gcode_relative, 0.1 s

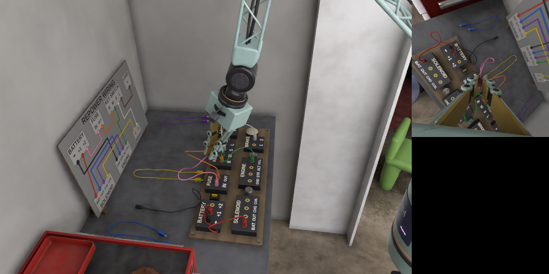R 723 -209 216, 32 -6 -95, 74 -61 28, 13. Base. Camera 528 738 1027, 17 -77 -61, -98 -18 -6

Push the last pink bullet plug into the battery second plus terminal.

G91 G1 X-5.3 Y11.6 Z-0.1 A2.5 B-3.8 C-2.4 S0.0
